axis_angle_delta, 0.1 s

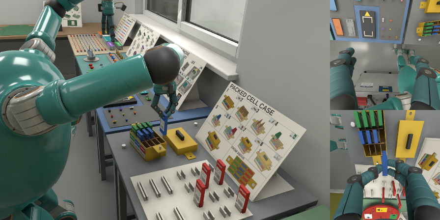R 486 -50 193, 2 0 -100, 99 13 2, 6, tips 0 -12 145, 12 11 146, -12 10 146. L 370 356 405, 0 0 -100, 0 -100 0, 126, tips 0 75 145, 12 -74 147, -12 -74 147. Base. Camera 114 -907 696, 35 81 -46, 92 -38 5

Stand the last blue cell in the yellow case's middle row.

right position: -0.9 4.4 -0.2; rotation: -0.04 -0.45 0.89 1.1; gripper: 0.0; thumb: 0.0 2.4 -1.4; index: 0.0 -1.9 -0.9; middle: 0.0 -2.0 -1.0
left position: 0.0 0.0 0.0
